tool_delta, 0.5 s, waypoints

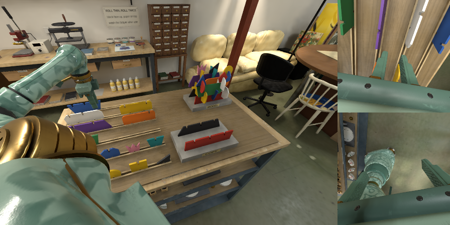R 413 229 -88, 0 100 0, 69 0 -72, 110. L -346 370 489, 1 100 1, -30 0 95, 26. Base. Head 46 41. Camera 522, 0 66 76, 100 0 0

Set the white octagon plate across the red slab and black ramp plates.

R500500500 L592542528500501500500 B500500500
